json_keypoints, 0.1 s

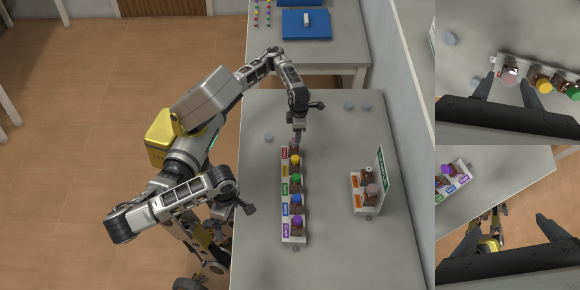R 281 -291 326, 0 0 -100, 0 -100 0, 110. L 351 260 144, 0 0 -100, 35 -94 0, 53. Base. Camera 588 -893 1469, -30 58 -76, 92 37 -8
{"right": {"points": [280.5, -290.8, 445.6, 280.7, -225.7, 325.6, 280.6, -355.7, 325.5]}, "left": {"points": [350.4, 259.6, 263.5, 363.4, 225.3, 143.6, 338.2, 293.9, 143.5]}, "base": [0.0, 0.0, 0.000]}

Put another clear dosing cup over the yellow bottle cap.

{"right": {"points": [280.6, -290.3, 445.7, 280.7, -225.3, 325.7, 280.6, -355.3, 325.6]}, "left": {"points": [370.5, 310.3, 267.2, 388.0, 274.4, 147.3, 357.5, 347.3, 147.1]}}
